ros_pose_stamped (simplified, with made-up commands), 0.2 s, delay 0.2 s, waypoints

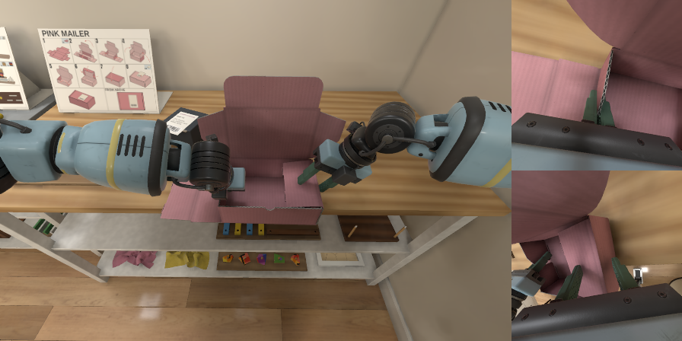R 525 -142 74, 15 42 -89, -3 -90 -43, 54. L 556 79 18, 46 -1 -89, -2 -100 0, 2. Base. Head 0 47. Camera 199 -1 468, 68 0 -73, 0 -100 0
right_pose: {position: {x: 0.5254, y: -0.1416, z: 0.0741}, orientation: {x: -0.973, y: 0.031, z: -0.070, w: 0.220}}
right_gripper: {position: 0.0539}
left_pose: {position: {x: 0.5559, y: 0.0791, z: 0.0180}, orientation: {x: 0.972, y: -0.011, z: 0.236, w: 0.001}}
left_gripper: {position: 0.0025}
base: {forward: 0.0000, left: 0.0000, turn_left: 0.000}
head: {pan: -0.001, tilt: 0.821}

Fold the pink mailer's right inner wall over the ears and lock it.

right_pose: {position: {x: 0.5369, y: -0.1442, z: 0.0549}, orientation: {x: -0.991, y: 0.025, z: -0.107, w: 0.074}}
right_gripper: {position: 0.0351}
left_pose: {position: {x: 0.5546, y: 0.0835, z: 0.0014}, orientation: {x: 0.973, y: -0.012, z: 0.230, w: -0.006}}
left_gripper: {position: 0.0000}
base: {forward: 0.0000, left: -0.0003, turn_left: 0.000}
head: {pan: -0.015, tilt: 0.808}
